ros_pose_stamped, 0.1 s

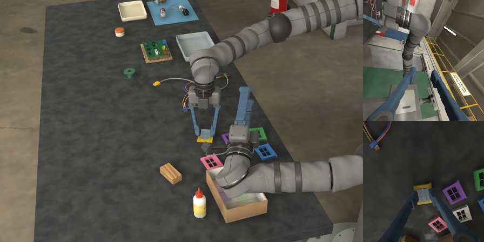R 684 -74 872, 1 6 -100, -96 27 1, 30. L 598 114 1118, -32 -88 34, 22 28 93, 42. Camera 888 1160 1852, -8 -80 -60, -99 14 -5
right_pose: {position: {x: 0.6838, y: -0.0742, z: 0.8725}, orientation: {x: -0.604, y: 0.796, z: 0.020, w: 0.022}}
right_gripper: {position: 0.0300}
left_pose: {position: {x: 0.5975, y: 0.1141, z: 1.1183}, orientation: {x: 0.569, y: -0.070, z: -0.185, w: 0.798}}
left_gripper: {position: 0.0418}

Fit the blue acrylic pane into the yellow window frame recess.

right_pose: {position: {x: 0.6838, y: -0.0743, z: 0.8721}, orientation: {x: -0.604, y: 0.796, z: 0.021, w: 0.022}}
right_gripper: {position: 0.0434}
left_pose: {position: {x: 0.5977, y: 0.1140, z: 1.1183}, orientation: {x: 0.569, y: -0.071, z: -0.187, w: 0.798}}
